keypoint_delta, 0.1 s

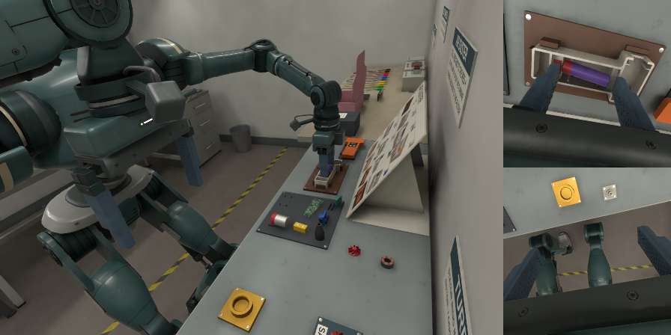R -138 178 265, 0 100 0, -48 0 -88, 110. L 157 404 678, 0 100 0, 48 0 88, 61. Base. Camera 445, -8 48 87, 99 16 0

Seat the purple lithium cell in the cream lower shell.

L499496499504500508497500494 B500500500
